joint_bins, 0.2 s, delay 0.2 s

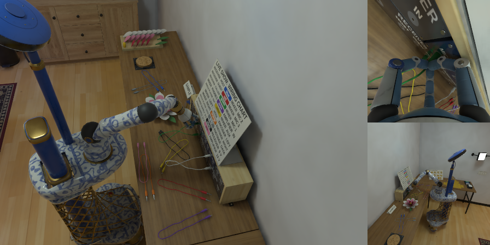R joints -140 -55 -123 103 79 -48 -26, 657 -56 126, 53 -23 -82, 2 -96 28, 0, tips 0 -8 133, 7 3 129, -6 7 134. Torso joints 582. Base. Camera -64 -997 1430, 38 56 -74, 86 -52 5

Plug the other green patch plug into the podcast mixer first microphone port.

132 127 134 133 124 123 131 10 128 110 139 143 137 140 110 138 142 128 128 128 128
